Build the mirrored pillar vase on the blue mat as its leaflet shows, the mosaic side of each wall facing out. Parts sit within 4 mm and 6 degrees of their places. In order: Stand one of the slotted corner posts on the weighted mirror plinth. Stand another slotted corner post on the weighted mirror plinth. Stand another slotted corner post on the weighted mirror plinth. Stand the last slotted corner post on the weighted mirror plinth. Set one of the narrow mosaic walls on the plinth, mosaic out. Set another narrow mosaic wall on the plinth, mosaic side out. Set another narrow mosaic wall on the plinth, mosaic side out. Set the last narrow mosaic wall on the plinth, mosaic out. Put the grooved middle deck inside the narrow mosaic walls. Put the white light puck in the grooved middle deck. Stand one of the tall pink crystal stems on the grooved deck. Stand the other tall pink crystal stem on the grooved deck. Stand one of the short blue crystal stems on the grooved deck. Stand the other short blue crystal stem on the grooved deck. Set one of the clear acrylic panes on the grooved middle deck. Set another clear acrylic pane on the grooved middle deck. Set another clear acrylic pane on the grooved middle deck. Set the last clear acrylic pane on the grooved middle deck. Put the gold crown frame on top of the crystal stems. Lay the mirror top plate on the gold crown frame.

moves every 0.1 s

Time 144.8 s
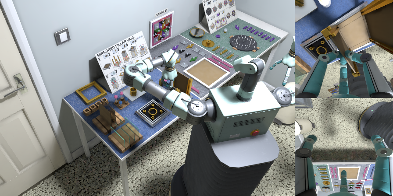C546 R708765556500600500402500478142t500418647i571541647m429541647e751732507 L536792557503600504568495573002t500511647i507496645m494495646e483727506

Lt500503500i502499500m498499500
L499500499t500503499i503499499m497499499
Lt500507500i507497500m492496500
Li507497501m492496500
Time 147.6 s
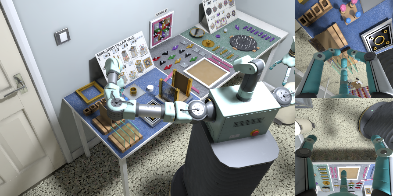C546 R707765556500600500402500478142t500418647i571541647m429541647e751732507 L455784524501600502573499569022t500519646i516491647m483491647e467731454

L456509480499501501500
L471510487
hold
hold
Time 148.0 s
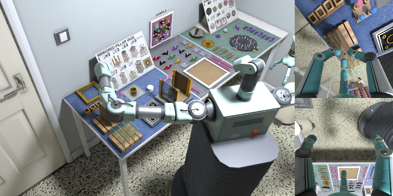C546 R707765556500600500402500478142t500418647i571541647m429541647e751732507 L444787519500600501573499568022t500519646i516491647m483491647e467732452

hold
hold
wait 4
L502498500
hold
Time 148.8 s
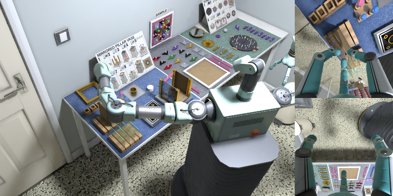C546 R707765556500600500402500478142t500418647i571541647m429541647e751732507 L443787519500600501573500568022t500519646i516491647m483491647e467732452

hold
hold
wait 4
L500507497
L500515496
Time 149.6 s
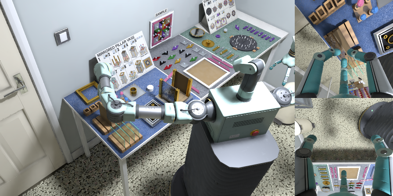C546 R707765556500600500402500478142t500418647i571541647m429541647e751732507 L444787519500600501573500568022t500519646i516491647m483491647e467732452

L500524495
L500528497
L500527498
L500522499
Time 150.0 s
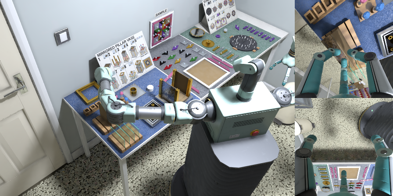C546 R707765556500600500402500478142t500418647i571541647m429541647e751732507 L443795518500600500573500568022t500519646i516491647m483491647e467734451

L500514499
hold
hold
hold
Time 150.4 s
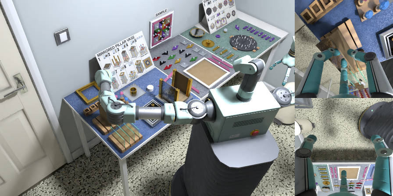C546 R707765556500600500402500478142t500418647i571541647m429541647e751732507 L443799518500600500573500568022t500519646i516491647m483491647e467735452

L501499499
hold
Lt500497500i496502500m504502500
Lt500496500i495503500
Lm504502500
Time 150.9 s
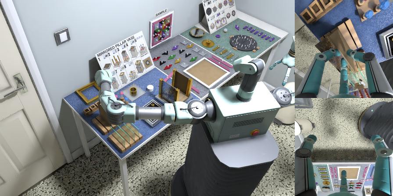C546 R707765556500600500402500478142t500418647i571541647m429541647e751732507 L443799518500600501573500568015t500516646i513492647m486492647e467735451

Lt500496501i495503500m505502500
Lt500496501i495503500m505502500
Lt500495500i495503500m505503500
Lt500494500i495503500m505503500
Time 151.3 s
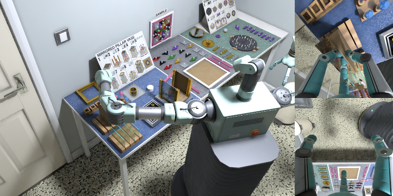C546 R707765556500600500402500478142t500418647i571541647m429541647e751732507 L443799518500600501573500568006t500512647i509495648m491494647e467735451

Lt500499499i498501499m505503500
Lm505504499
Lt500492496i490507494m508506495
Lt500485492i484511489m514509489
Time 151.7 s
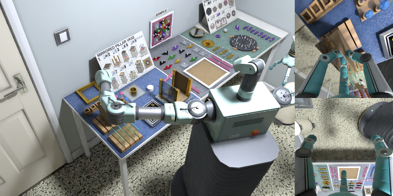C546 R707765556500600500402500478142t500418647i571541647m429541647e751732507 L443799518500600501573500568002t500512647i507496647m494496647e467735451

Lt500480490i478513485m518512485
L501496499t500482490m519512485
L501486499
L501473499500501500500
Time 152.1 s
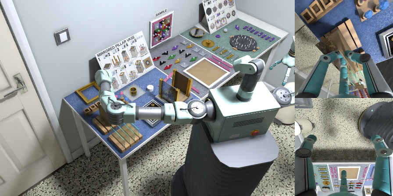C546 R707765556500600500402500478142t500418647i571541647m429541647e751732507 L443798518500600501573500568000t500510647i505496646m494496646e467735451

L500455499500504500500
L500440499500508500500e501484505
L501428499500513500500e501480508
L502423499500518500500e502473510
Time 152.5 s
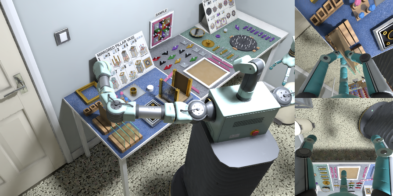C546 R707765556500600500402500478142t500418647i571541647m429541647e751732507 L443781518500600501579500561000t500510647i505496646m494496646e467732452

L506424501499522500500e503470514
L512428506499524500500e504468518
L527441516499525499500
L541457526499526499500
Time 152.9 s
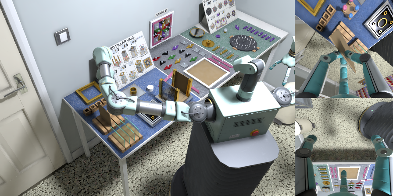C546 R707765556500600500402500479142t500418647i571541647m429541647e751732507 L447761521500600500592500540000t500510647i505496646m494496646e468723456

L554473534499526499500
L561483539499525499500
L564488541500524499500
L565490542500524499500
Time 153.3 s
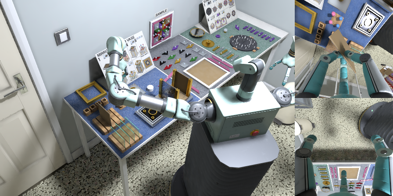C546 R707765556500600500402500478142t500418647i571541647m429541647e751732508 L465755533501600499599499515000t500510647i505496646m494496646e470717464

L566491542500524499500
L566491542500524499500
L566491542500524499500
L566492542501524499500
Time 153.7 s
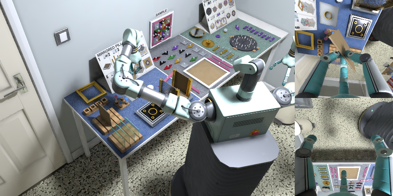C546 R707765556500600500402500478142t500418647i571541647m429541647e751732507 L484753546501600498599499490000t500510647i505496646m494496646e474711477

L566492542500524498500
L566493542500524498500
L566493542500524498500
L565495542501524499500
